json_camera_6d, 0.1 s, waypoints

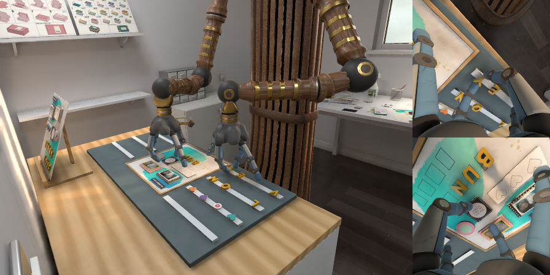R -165 76 1094, 1 94 33, -80 21 -57, 63, tips 0 -41 179, 136 0 165, 0 41 179, -136 0 166. L 94 108 980, 6 93 36, 79 -26 55, 22, tips 0 21 179, 136 0 166, 0 -21 179, -135 0 166. Base. Camera 505, -6 -93 -36
{"right": {"position": [-0.165, 0.076, 1.094], "rotation": [0.605, 0.259, -0.753, -0.796, 0.211, -0.567], "gripper": 0.063, "thumb": [0.000, -0.041, 0.179], "index": [0.136, 0.000, 0.165], "middle": [0.000, 0.041, 0.179], "ring": [-0.136, 0.000, 0.166]}, "left": {"position": [0.094, 0.108, 0.980], "rotation": [-0.611, -0.256, 0.749, 0.790, -0.265, 0.553], "gripper": 0.022, "thumb": [0.000, 0.021, 0.179], "index": [0.136, 0.000, 0.166], "middle": [0.000, -0.021, 0.179], "ring": [-0.135, 0.000, 0.166]}, "base": [0.000, 0.000, 0.000]}

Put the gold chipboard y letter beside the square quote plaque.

{"right": {"position": [-0.188, 0.086, 1.081], "rotation": [0.604, 0.261, -0.753, -0.796, 0.162, -0.583], "gripper": 0.063, "thumb": [0.000, -0.041, 0.179], "index": [0.145, 0.000, 0.158], "middle": [0.000, 0.041, 0.179], "ring": [-0.144, 0.000, 0.159]}, "left": {"position": [0.093, 0.099, 0.976], "rotation": [-0.611, -0.255, 0.750, 0.790, -0.266, 0.553], "gripper": 0.008, "thumb": [0.000, 0.017, 0.178], "index": [0.140, 0.000, 0.163], "middle": [0.000, -0.017, 0.177], "ring": [-0.135, 0.000, 0.166]}, "base": [0.000, 0.000, 0.000]}
